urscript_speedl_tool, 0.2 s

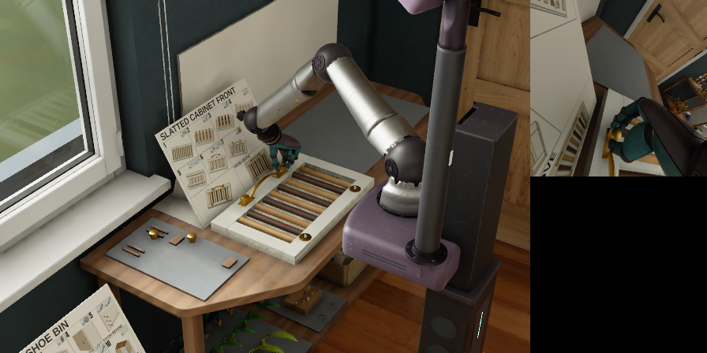R 42 1326 2073, 0 100 1, 75 0 66, 18, tips 15 27 124, 25 59 126, 7 60 126, -10 43 56, -22 42 51. Base. Camera 1382, -1 55 83, 100 1 0

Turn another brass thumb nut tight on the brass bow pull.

speedl(in_tool([0.002, -0.001, 0.005, 0.01, -0.01, 1.77]), a=5)
rq_move(249)
set_thumb([0.000, -0.019, 0.006])
set_index([0.003, 0.009, 0.001])
set_middle([0.003, 0.013, 0.006])
set_ring([0.000, 0.000, 0.000])
set_little([0.000, 0.000, 0.000])
set_base([0.000, 0.000, 0.00])
